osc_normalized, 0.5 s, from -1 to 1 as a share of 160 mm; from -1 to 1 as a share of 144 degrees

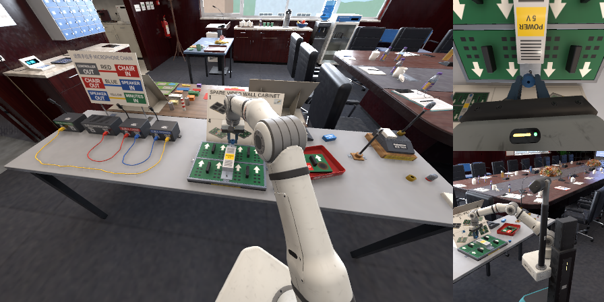R 517 512 880, 1 -1 -100, -52 86 -2, 26. Base. Camera -9 195 1428, 58 39 -71, 56 -83 0

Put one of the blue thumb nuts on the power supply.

[-0.003, 0.007, -0.034, -0.001, -0.001, 0.017, 0.99, 0.000, 0.000, 0.000]
